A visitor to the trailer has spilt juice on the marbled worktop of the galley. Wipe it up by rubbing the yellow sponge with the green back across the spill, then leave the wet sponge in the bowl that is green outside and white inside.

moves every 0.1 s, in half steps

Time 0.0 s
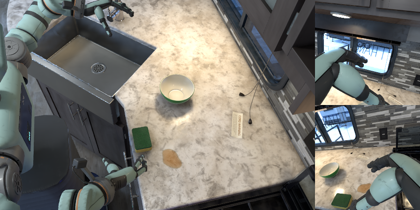C554 R482674329488557581599509509081t513490603i518589604m503590605e426686241 L474642429573551454437523426080t513510603i518411604m503411605e407657496

R498496500 L498498500t500499500
L498508496502502502500t500498500i500501500m500501500
R496498502 L503526486503508506500t500493502i500504501m500502500
L510552475507514511500t500497501i500502500
L515574465509518513500t500500501i500501500m500502500
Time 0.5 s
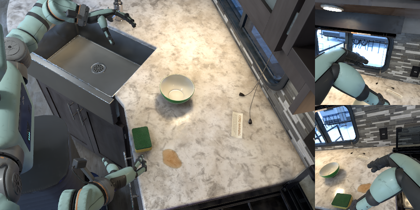C554 R481674329488557581599509509081t513490603i518589604m503590605e426685241 L476651425566557451430522432080t513506605i518414605m503412605e409660495

L518586460511520515500
L518592458512522517500
R498496500 L516592457510522517500
L516592457510520517500e540562484
L516594459511520515500
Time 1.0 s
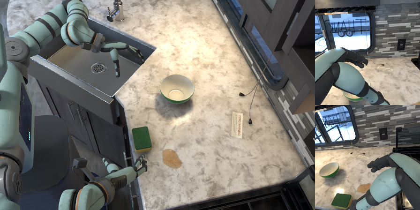C554 R482674329488557581599509509081t513490603i518589604m503590605e426685241 L481678412545571446415516450080t513508604i518414605m503413605e420673492

L516596459509520515500
L516596459509518515500
L516594461509518513500
L514594461509518513500
L514596461509516513500
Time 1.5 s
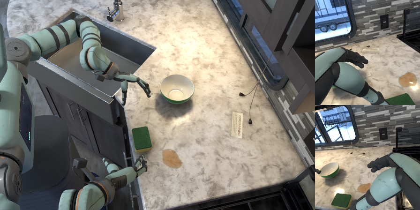C554 R482674329488557581599509508081t513490603i518589604m503590605e426685241 L486705401525581447406507467080t513508604i518414605m503413605e427691485

L516594463509516513500
L515590465509516513500
L511574473505512509500
L506552480503508506500
L501528490
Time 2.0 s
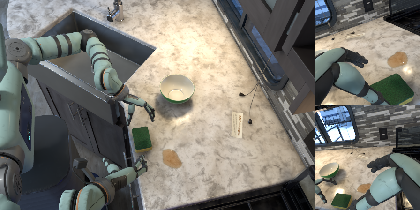C554 R482674329488557581599509509081t513490603i518589604m503590605e426685241 L489726393511586450402500478080t513508604i518414605m503413605e430703477

L498510498502502500500
hold
hold
hold
hold
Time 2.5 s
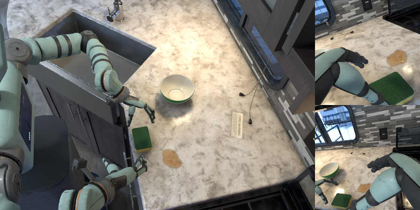C554 R482674329488557581599509509081t513490603i518589604m503590605e426685241 L489727393511586450402500479080t513508604i518414605m503413605e431704477

L498494502
L496492504
hold
hold
hold
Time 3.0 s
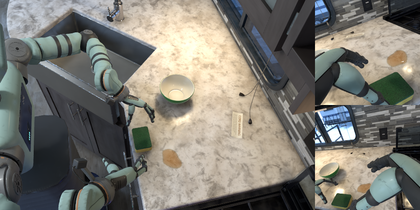C554 R482674329488557581599509509081t513490603i518589604m503590605e426685241 L489727393511586450402500479080t513508604i518414605m503413605e431703477

L498512496
L499528488
L502540484
L502546482
L500548482
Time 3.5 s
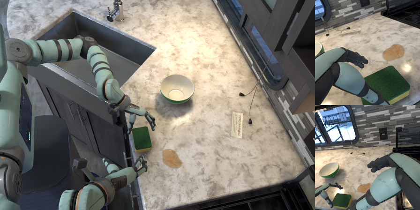C554 R482674329488557581599509509081t513490603i518589604m503590605e426685241 L490737389511586450402500479080t513508604i518414605m503413605e430710474

L500542484
L499534490
L499524494
L498512498
L498502500
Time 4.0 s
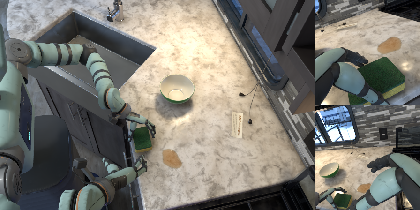C554 R482674329488557581599509509081t513490603i518589604m503590605e426685241 L490744386511586450402500479080t513508604i518414605m503413605e429716470

hold
Lt500499501i500505501m500503500
Lt500493501i500511501m500508500
Lt500490500i500514500m500512500
Lt500490500i500511500m500512500
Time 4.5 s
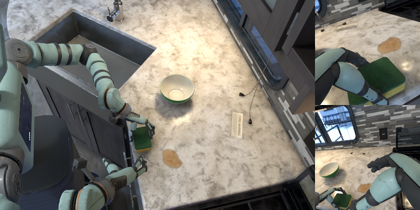C554 R482674329488557581599509509081t513490603i518589604m503590605e426685241 L490744386511586450402500479064t513500606i518425605m503422605e429716470

Lt500492499i500504500m500505500
Lt500494499i500503500m500505500
Lt500499500i500505500m500503500
Lt500494501i500510500m500506500
Lt500487500i500513499m500507499
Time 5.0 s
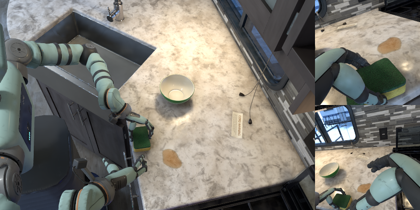C554 R482674329488557581599509509081t513490603i518589604m503590605e426685241 L490744386511586450402500479055t513497605i518431605m504428605e429716470

hold
Lt501487499i500509499m500506499
Lt501489499i500508499m500506499
Lt501493500i500506500m500505500
Lm500505500
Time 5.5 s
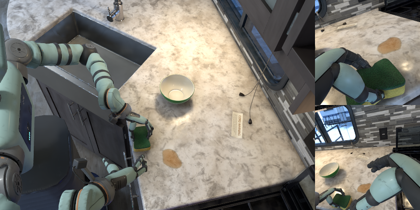C554 R482674329488557581599509509081t513490603i518589604m503590605e426685241 L490744386511586450402500479042t513491605i518437605m504433605e429716470

Lt500496500
L498496502t500497500i500503500
L502482500t500498500
L510462497498498500500m500502500
L531448491498490500500t500497500i500502500
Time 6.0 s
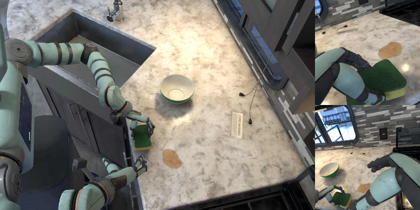C554 R482674329488557581599509509081t513490603i518589604m503590605e426685241 L492739386512586450403500477045t513494605i518437606m504434605e431714470

L554440485500484500500t500497500
L572452479500478500500e552466445
L587472474500472500500e551472431
L593490473500470498500e544482420
L595504473500470498500
